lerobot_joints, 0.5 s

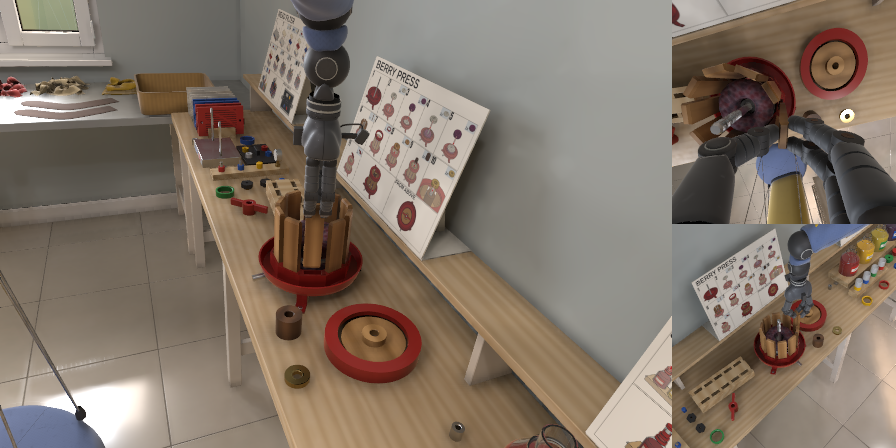R joints 111 46 -128 108 -65 7 -95, 728 -330 1018, -1 0 -100, -44 -90 0, 7, tips 0 -16 176, 15 13 178, -15 13 178. Torso joints 827. Base. Camera 306 -1027 1452, 48 72 -50, 85 -52 8
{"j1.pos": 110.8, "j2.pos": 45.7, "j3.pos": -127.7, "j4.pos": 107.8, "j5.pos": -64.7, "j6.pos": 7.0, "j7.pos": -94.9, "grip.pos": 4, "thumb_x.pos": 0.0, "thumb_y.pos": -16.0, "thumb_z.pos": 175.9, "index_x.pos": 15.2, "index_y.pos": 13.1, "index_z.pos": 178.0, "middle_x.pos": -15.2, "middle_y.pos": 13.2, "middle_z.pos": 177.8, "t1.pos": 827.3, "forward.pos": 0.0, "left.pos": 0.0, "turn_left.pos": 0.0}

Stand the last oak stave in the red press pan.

{"j1.pos": 109.7, "j2.pos": 46.2, "j3.pos": -126.6, "j4.pos": 107.7, "j5.pos": -65.1, "j6.pos": 6.1, "j7.pos": -95.2, "grip.pos": 0, "thumb_x.pos": 0.0, "thumb_y.pos": -3.6, "thumb_z.pos": 170.7, "index_x.pos": 15.2, "index_y.pos": 3.7, "index_z.pos": 174.6, "middle_x.pos": -15.2, "middle_y.pos": 3.9, "middle_z.pos": 174.3, "t1.pos": 827.6, "forward.pos": 0.0, "left.pos": 0.0, "turn_left.pos": 0.0}
